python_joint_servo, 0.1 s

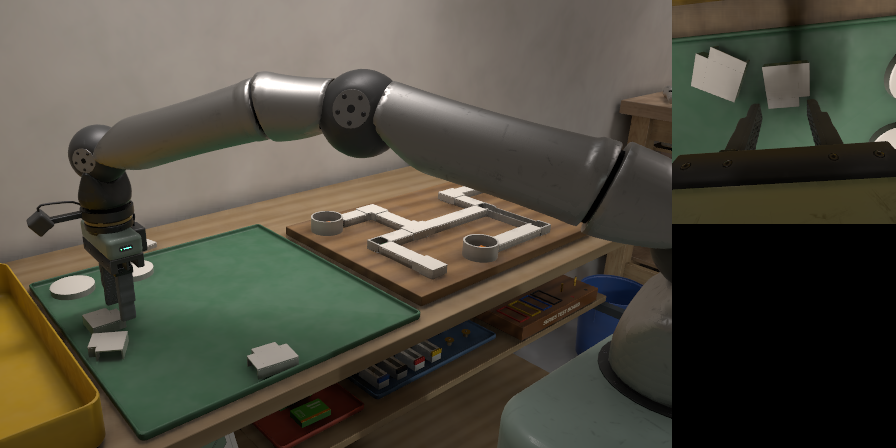R joints -26 71 19 38 -18 73 -52, 653 384 36, 0 0 -100, 100 0 0, 49. Torso joints 512. Camera -166 642 477, 72 -58 -37, -63 -78 1
arm.servo_j([-0.454, 1.238, 0.328, 0.670, -0.319, 1.267, -0.903])
arm.gripper.move(0.049)
torso.move(0.512)

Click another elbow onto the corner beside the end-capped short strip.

arm.servo_j([-0.456, 1.254, 0.325, 0.670, -0.322, 1.250, -0.902])
